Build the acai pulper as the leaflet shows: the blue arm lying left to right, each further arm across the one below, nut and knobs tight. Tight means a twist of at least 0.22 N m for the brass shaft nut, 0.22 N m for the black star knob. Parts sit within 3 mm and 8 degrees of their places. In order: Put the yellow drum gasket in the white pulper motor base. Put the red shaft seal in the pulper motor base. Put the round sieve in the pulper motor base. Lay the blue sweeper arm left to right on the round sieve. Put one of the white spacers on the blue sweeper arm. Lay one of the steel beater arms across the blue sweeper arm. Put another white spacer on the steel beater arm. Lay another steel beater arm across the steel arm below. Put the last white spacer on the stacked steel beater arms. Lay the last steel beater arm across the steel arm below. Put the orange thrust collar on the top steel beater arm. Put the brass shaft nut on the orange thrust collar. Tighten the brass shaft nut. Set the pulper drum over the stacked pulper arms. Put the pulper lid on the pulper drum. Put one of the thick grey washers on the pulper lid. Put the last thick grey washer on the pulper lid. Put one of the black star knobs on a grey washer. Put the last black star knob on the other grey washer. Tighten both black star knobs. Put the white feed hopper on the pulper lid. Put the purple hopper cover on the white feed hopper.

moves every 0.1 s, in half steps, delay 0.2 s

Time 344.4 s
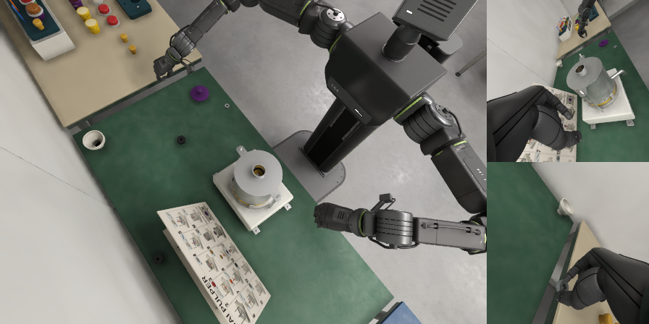C568 R433740439489597521411500454007t511527605i512555606m505537556r491535550l482534545e515664478 L566684287500600500592500460012t513478605i513443605m505463562r491466555l482468550e661651276

hold
Rt502507498
hold
hold
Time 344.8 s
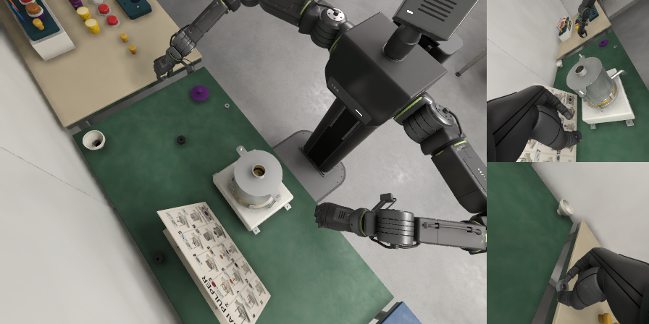C568 R433739438489597522411500454007t511527605i512555606m505537556r491535550l482534545e515663478 L567684287500600500592500460012t513478605i513443605m505463562r491466555l482468550e661651276

hold
R506496497
R517490484500498500500
R531480465500496500500
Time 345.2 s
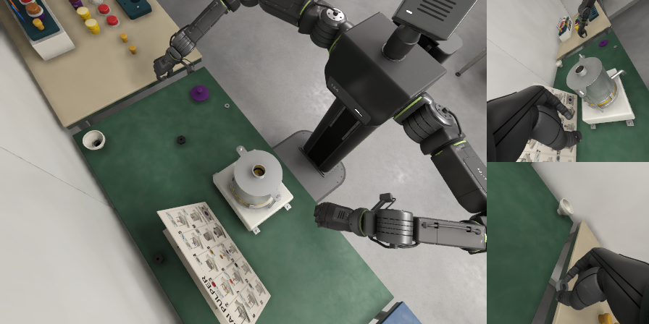C568 R433739438489597522411500454007t512526605i512555606m505537556r491535550l482534545e515664478 L567684287500600500592500460012t513478605i513443605m505463562r491466555l482468550e661651276

R551468441500492500500
R567458422500490500500t500508498i501491498
R578452411500488500500t500509498i501490498l500500499
R584450404500488500500t501511497i502489497m500500499r500501499
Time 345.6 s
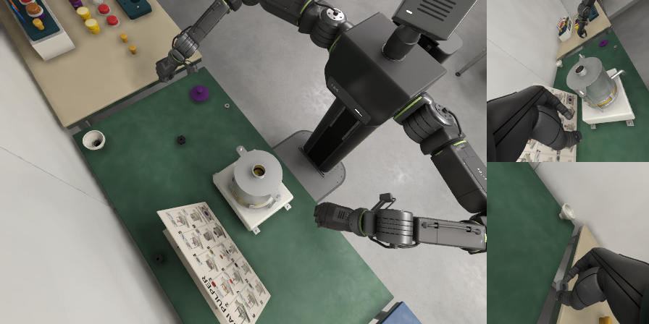C568 R439736432488597521413500451007t512526605i512555606m505537556r491535550l482534545e516663480 L567684287500600500592500460012t513478605i513443605m505463562r491466555l482468550e661651276

R586450402500486500500t501512497i502488497m500500498r500501498l500500498
R588450402500486500500t501513496i502487496e489484485 Le500500500
R588450402500486498500t501514496i502486496m500500498l500501499
R588448402500486498500
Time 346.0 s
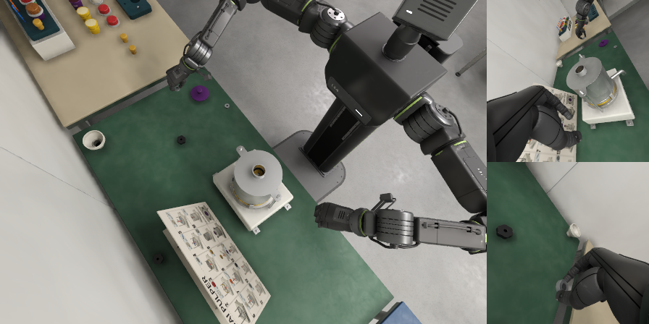C568 R451729418486597521416500446007t512527605i513555606m505537555r491536549l482534544e517662480 L567684287500600500592500460012t513478605i513443605m505463562r491466555l482468550e661651276

R585448400500488498500r500500499
R585448400500488498500
R585450400500488498500e469472445
R586450402500486498500e468470435
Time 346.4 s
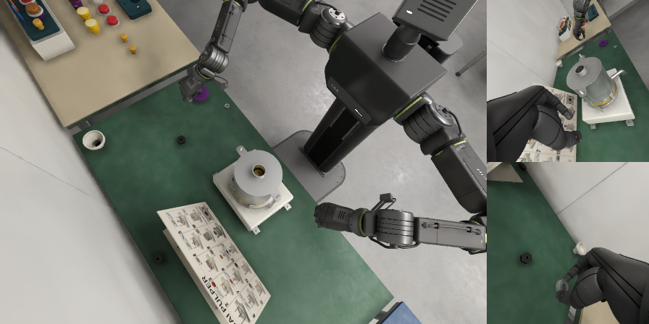C568 R465720401485597520421500439007t512527605i513555606m505537553r491536548l482535543e514659476 L567684287500600500592500460012t513478605i513443605m505463562r491466555l482468550e661651276

R586450402500486500500e467468427
R588448402500486500500e469466422
R588450402500486500500e472462414
R586450404500486498500e481442401
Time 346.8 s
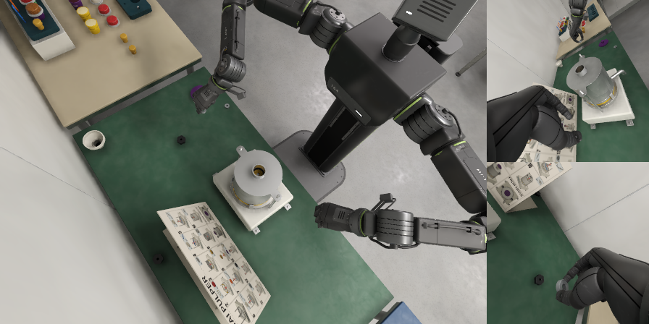C568 R479712383484597519425500433006t512527605i513555606m505537553r492536547l482535543e508654466 L567684287500600500592500460012t513478605i513443605m505463562r491466555l482468550e661651276

R586448404500488498500e492420392
R584448404498488500500e506404387
R586454404498488500500e514412386
R582462406500488500500e522422388
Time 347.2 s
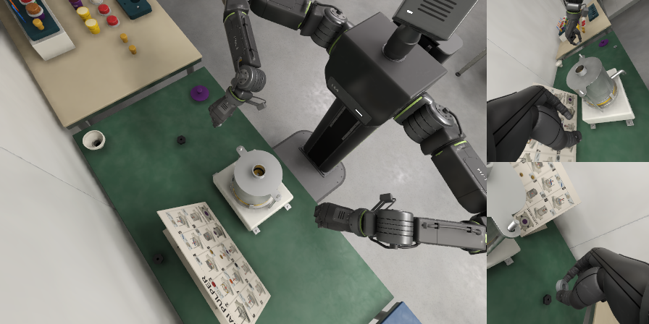C568 R496702364483597517432501427006t512527605i513555606m505537553r492536547l482535543e505641445 L567684287500600500592500460012t513478605i513443605m505463562r491466555l482468550e661651276

R569486423500490500500e521448402
R551508443500490500500e513476426
R529516469
R513510489t502512496i502488496m500501500l500500499
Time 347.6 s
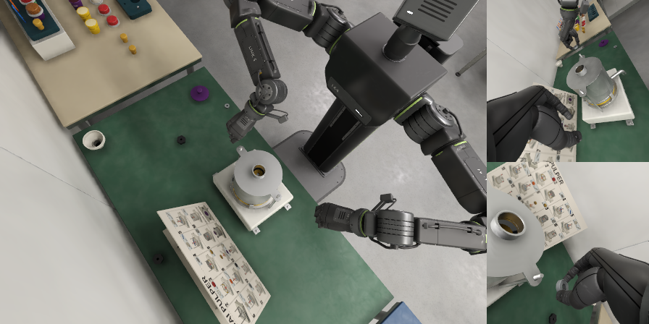C568 R509697349481597516436500423006t512527605i513555606m505537553r492536547l482535543e508630427 L567684287500600500592500460012t513478605i513443605m505463562r491466555l482468550e661651276

Rt502508498i501491498
Rt502507498i501493498m500500501r500500501l501499501
Rm500499502r500500502
Ri501492498l501499502
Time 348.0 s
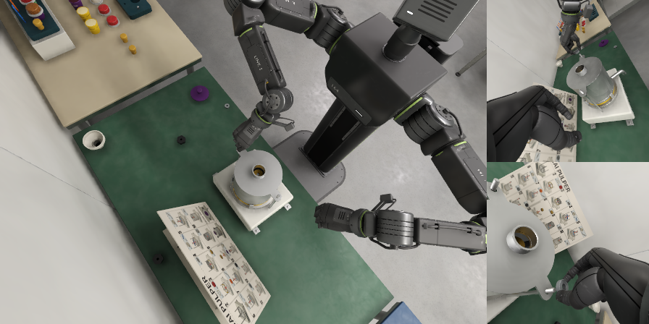C568 R511699346481597516438500421007t512527605i513555606m505538553r492536547l481535543e509630425 L567684287500600500592500460012t513478605i513443605m505463562r491466555l482468550e661651276

Rt500508498m500500502
hold
R499500506
hold
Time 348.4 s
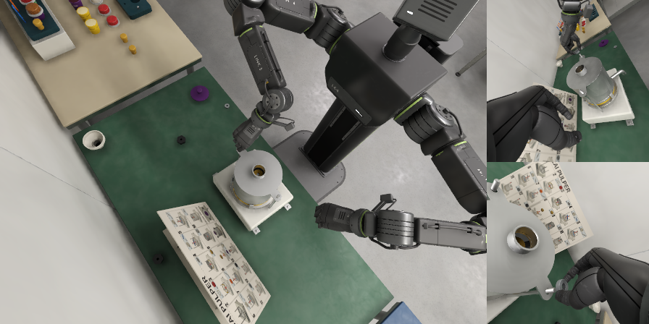C568 R512699346481597515438500421007t513527605i512555606m505537555r492536549l482534545e509631425 L567684287500600500592500460012t513478605i513443605m505463562r491466555l482468550e661651276

hold
hold
hold
R502510504
R505522506
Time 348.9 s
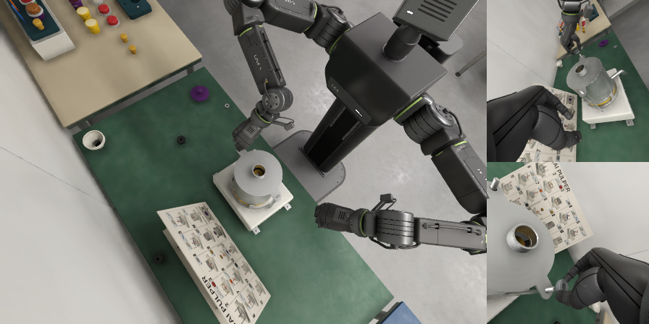C568 R511699346481597515438500421007t513527605i512555606m505537555r492536549l482534545e508631425 L567684287500600500592500460012t513478605i513443605m505463562r491466555l482468550e661651276

R505532506
R502534504
R500532504
R500526504
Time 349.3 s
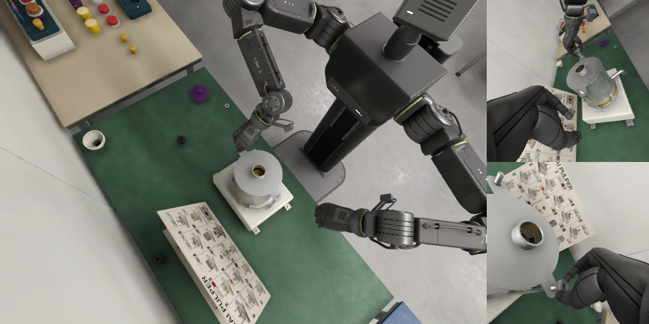C568 R512703346481597516438500421007t512527605i512555606m505537555r492536549l482534545e508632425 L567684287500600500592500460012t513478605i513443605m505463562r491466555l482468550e661651276

R500516502
R502508502
hold
hold
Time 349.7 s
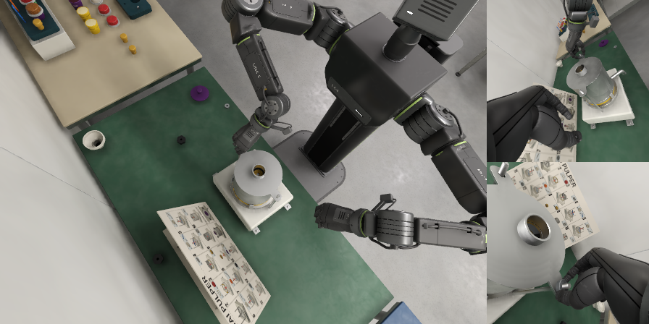C568 R512707346481597515438500421007t512527605i512555606m505537555r492536549l482534545e507635424 L567684287500600500592500460012t513478605i513443605m505463562r491466555l482468550e661651276

Rt500505499i501494499r500499501
Rt500502500i500498500r500500501
Rt500499500i500501500r500501500
Rt500499500i500501500r500501499
Rt500498500i500502500
Rt500497500i500502500
Rt500493500i500505500m500500501r500499501l500500501
Ri500504499m500499503r500498503l500499503
Ri500502499m500499503r500500503
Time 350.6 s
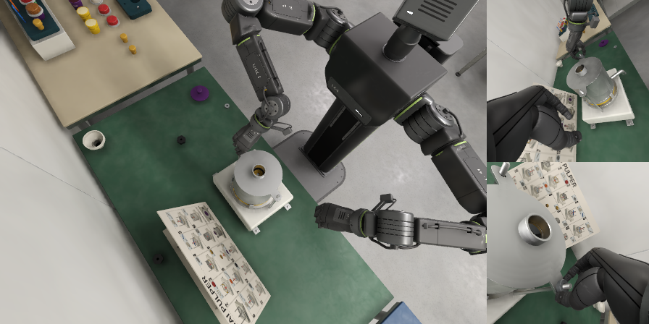C568 R512707346481597515438500421012t512523605i512558606m505537556r492536549l482534545e507635423 L567684287500600500592500460012t513478605i513443605m505463562r491466555l482468550e661651276

Ri500499499m500500505r500501503l500499503
Rt501500499i500499500m500500504r500500503
Rm500500502r500500502
R500494504m500500502l500500502
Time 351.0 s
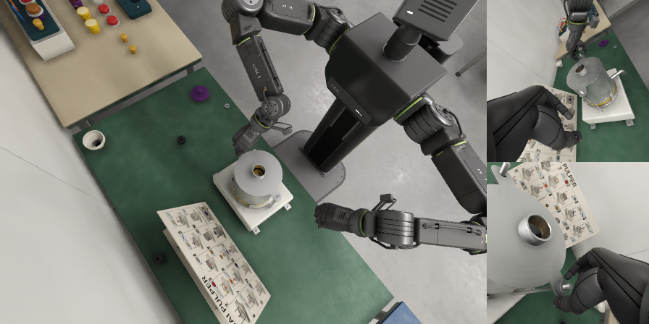C568 R512707346481597515438500421018t512518605i512561605m505537560r492535553l482533548e507635423 L567684287500600500592500460012t513478605i513443605m505463562r491466555l482468550e661651276

R501476506m500500501r500499501
R499456512e508474519
R494448543500498498500e505474556
R487454575500494496500r500499501e501484598
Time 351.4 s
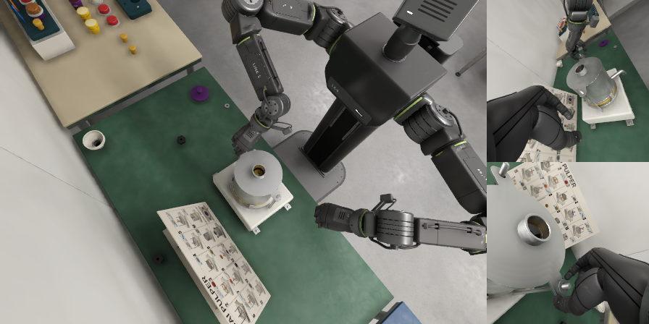C568 R512706347481597515438500421017t513519604i512561605m505536562r492535554l482533550e507635424 L567684287500600500592500460012t513478605i513443605m505463562r491466555l482468550e661651276

R481486606499482488500e497514641
R477518623498472482500e501544667
R477542629496466476500
R477552627496462476500e528596680
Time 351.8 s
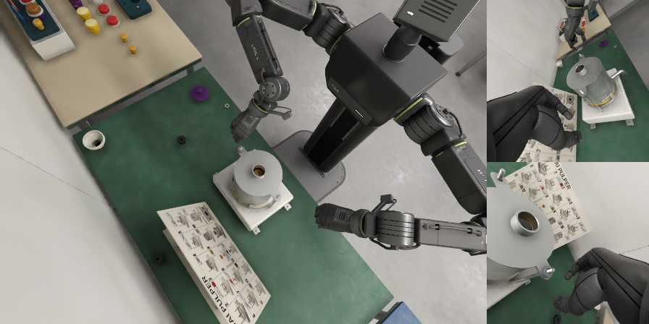C568 R510699356482597514441501419017t513519604i512561605m505536562r492533555l482533550e507632438 L567684286500600500592500460012t513478605i513443605m505463562r491466555l482468550e661651276

R481554624496462476500e547606668
R479554624496462476500e564604651
R479554624498462476500
R477554625498460476500
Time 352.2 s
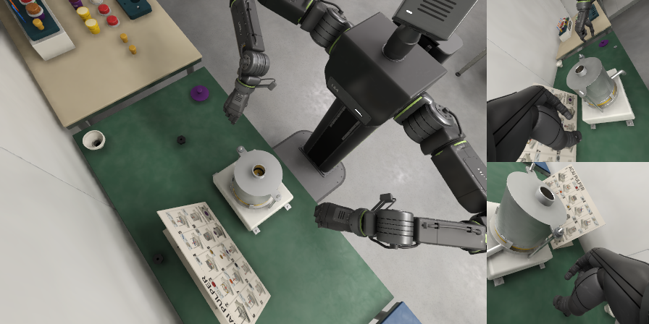C568 R506707378493599509461506408017t513519604i512561605m505536562r492533556l482533550e511647469 L567684287500600500592500460012t513478605i513443605m505463562r491466555l482468550e661651276

R477556623498460476500
R477558623496460476500
R479562618498460476500
R480570614498460476500
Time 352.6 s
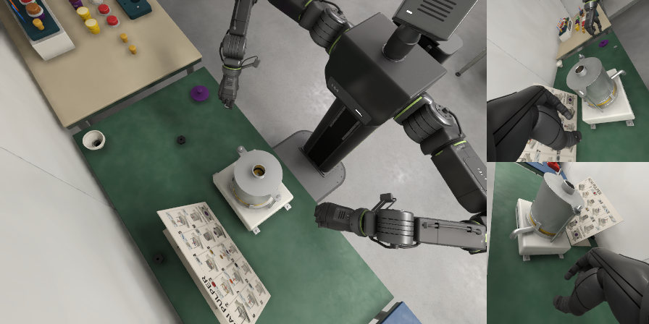C568 R502718401507600507487508401017t513519604i512561605m505536562r492533556l482533550e527663492 L567684287500600500592500460012t513478605i513443605m505463562r491466555l482468550e661651276

R483586598498460476500
R483602582498460476500
R487616555498462476500
R491622535498462478500e427512426 Le498500498
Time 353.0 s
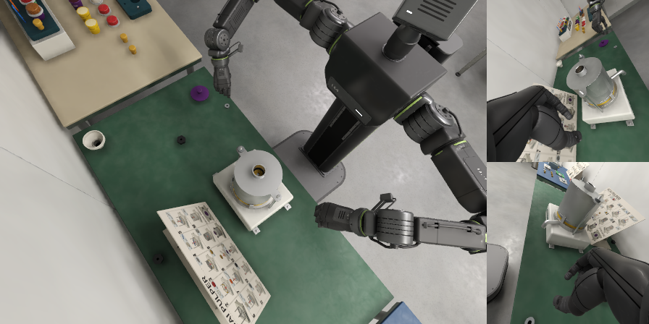C568 R499729418517598507508506400017t513519604i512561605m505536562r492533556l482533550e530665495 L567684287500600500592500460012t513478605i513443605m505463562r491466555l482468550e661651276

R495612514498468482500
R502594504499472486500
R504558500499482492500
hold
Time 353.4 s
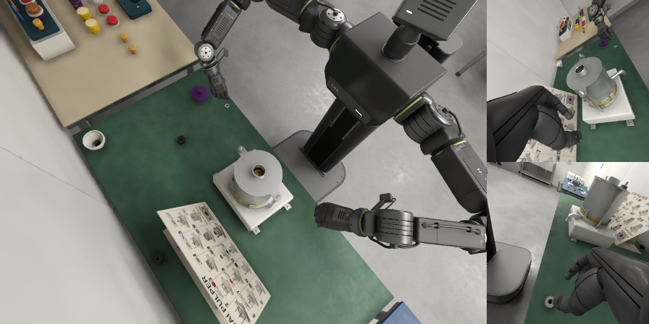C568 R497749426529595511530502405017t513519604i512561605m505536562r492533556l482533550e520666484 L567684287500600500592500460012t513478605i513443605m505463562r491466555l482468550e661651276

R502506502500498500500
hold
hold
hold
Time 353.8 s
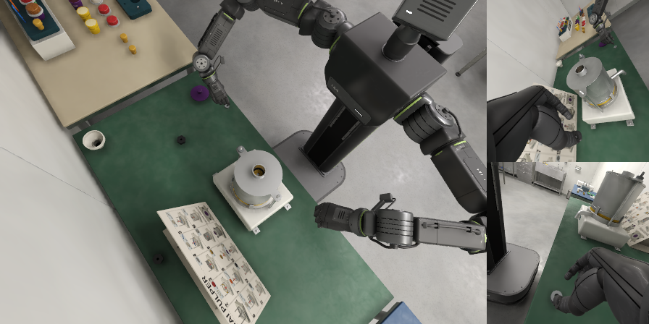C568 R498756426532594513537500407017t513519604i512561605m505536562r492533556l482533550e515669478 L567684287500600500592500460012t513478605i513443605m505463562r491466555l482468550e661651276

R502498500
R502500500
R504508500
R504520498
R504530496
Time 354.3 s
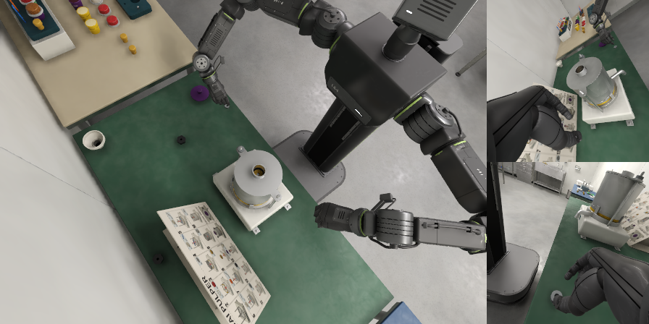C568 R498757426532594513537500407017t513519604i512561605m505536562r492533556l482533550e515669478 L567684287500600500592500460012t513478605i513443605m505463562r491466555l482468550e661651276

R502536496
R502538498
R502536500
R502530500
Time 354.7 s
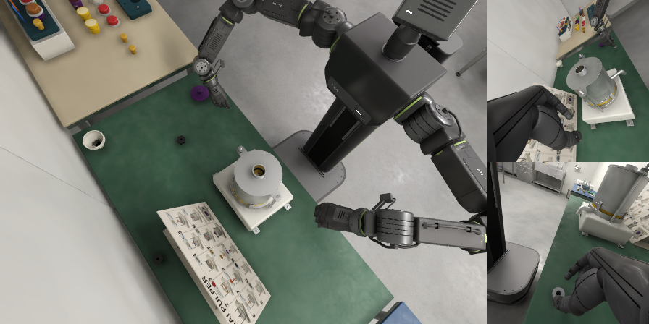C568 R498763425532594513537500407017t513519604i512561605m505536562r492533556l482533550e514672475 L567684287500600500592500460012t513478605i513443605m505463562r491466555l482468550e661651276

R502524500
hold
hold
hold
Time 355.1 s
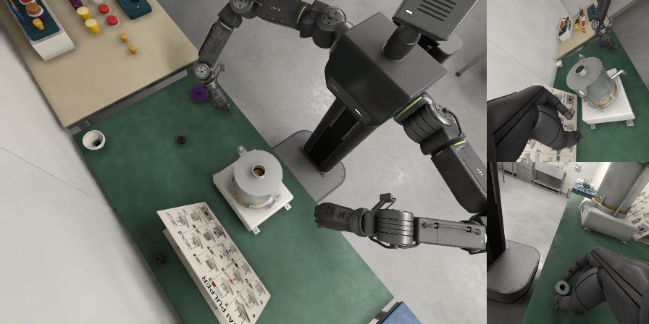C568 R498767425532594513537500407017t513519604i513560605m505536562r492533556l482533550e513674473 L567684287500600500592500460012t513478605i513443605m505463562r491466555l482468550e661651276

hold
Rt500502500i500498500
Rt500504500i500496500
hold
Rt499504500i500495500
Rt499503500i500495500
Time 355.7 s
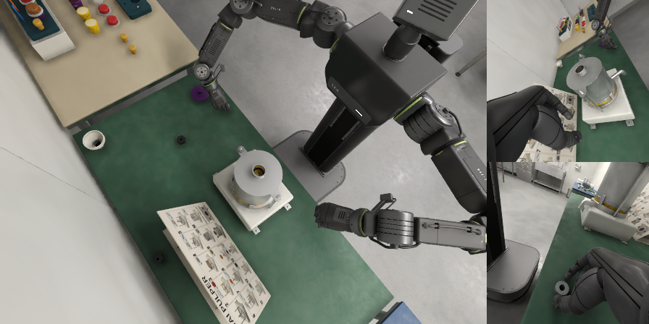C568 R498767425532594513537500407014t513521604i513559605m505536562r492533556l482533550e513675473 L567684287500600500592500460012t513478605i513443605m505463562r491466555l482468550e661651276

Rt499503500i500494500
Rt500503500i500494499
Rt500503500i500493499
R501500506t500499500i500497499
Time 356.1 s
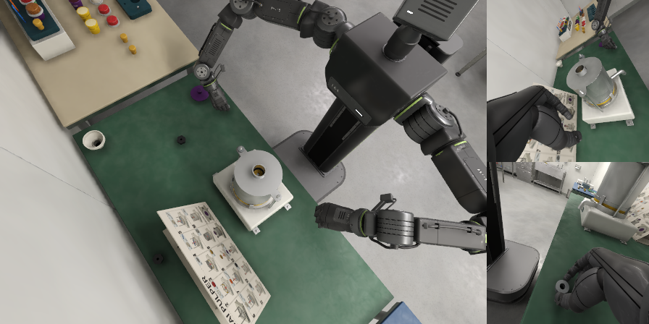C568 R498767425532594512537500407010t513524604i513556606m505536562r492533556l482533550e513675473 L567684287500600500592500460012t513478605i513443605m505463562r491466555l482468550e661651276

R502482504t500504499i500493498r500501499l501500499
R502456502t501509498i502489497m500500498r500500498l501500498
R503420494t501511497m500500497r500500497
R507396487t501507498i501495499l500500498
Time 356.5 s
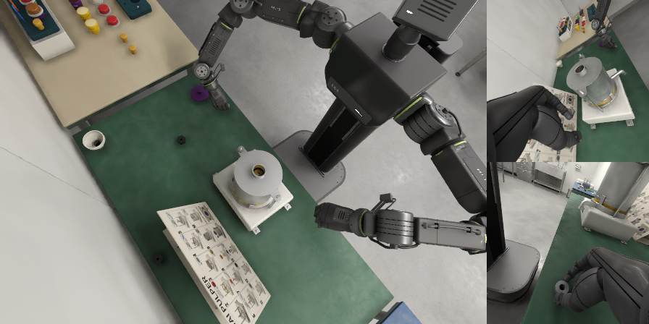C568 R498764425532594513537500407009t513523604i513553605m505536562r492534555l482533549e514673474 L567684287500600500592500460012t513478605i513443605m505463562r491466555l482468550e661651276

R513384471t500508498i500494499m500500497r500500498l500500498
R520382452500502498500t500508498i500492498m500500497r500500498l500500498
R526390433500506498500t500509497i501490497r500500498l501500498
R531400419500510498500t501511497i502489496m500500497r500500498
